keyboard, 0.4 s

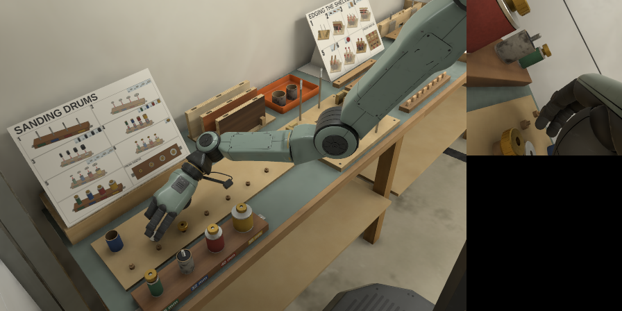R -269 774 662, -56 81 -16, -29 -38 -88, 44, tips 19 22 148, 31 85 150, 8 86 149, -13 48 80. Base. Camera 815, -6 63 77, 100 9 0

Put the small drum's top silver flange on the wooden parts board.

> a1 r22 w1 e4 l3 x3 thumb -1 6 0
